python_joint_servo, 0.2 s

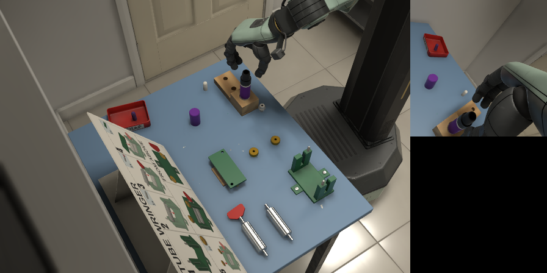R joints -33 12 104 -40 -110 73, 538 153 165, 0 0 -100, 56 -83 0, 46, tips 19 24 149, 31 88 150, 8 89 150, -13 49 80. Torso joints 832. Base. Camera 900 868 1036, -17 -53 -83, -93 37 -4
arm.servo_j([-0.580, 0.212, 1.822, -0.696, -1.921, 1.266])
arm.gripper.move(0.046)
arm.move_thumb(0.019, 0.024, 0.149)
arm.move_index(0.031, 0.088, 0.150)
arm.move_middle(0.008, 0.089, 0.150)
arm.move_ring(-0.013, 0.049, 0.080)
torso.move(0.832)
base.move(0.000, 0.000, 0.000)

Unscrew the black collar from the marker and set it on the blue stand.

arm.servo_j([-0.578, 0.216, 1.769, -0.694, -1.913, 1.336])
arm.gripper.move(0.043)
arm.move_thumb(0.019, 0.026, 0.149)
arm.move_index(0.031, 0.087, 0.150)
arm.move_middle(0.008, 0.088, 0.150)
arm.move_ring(-0.013, 0.049, 0.079)
